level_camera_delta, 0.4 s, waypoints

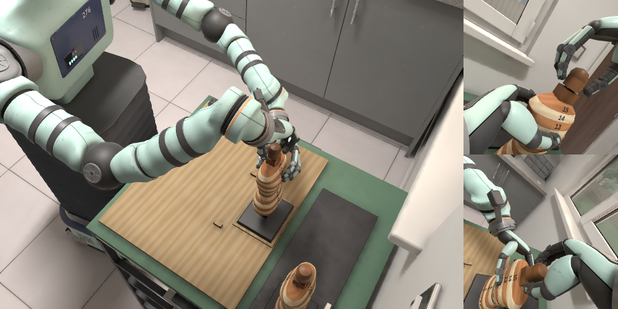R 82 681 485, 0 100 0, 89 0 45, 32, tips 13 17 105, 20 61 105, 5 62 105. L 86 760 490, -48 21 -85, -87 0 49, 47, tips 13 -9 104, 20 -68 105, 6 -70 105. Base. Camera 983, 0 82 57, 100 1 0

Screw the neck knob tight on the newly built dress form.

R502500500501436499499t500500500m500500500 L500502500500500500485t498483498i499509499m499510498 B500500500
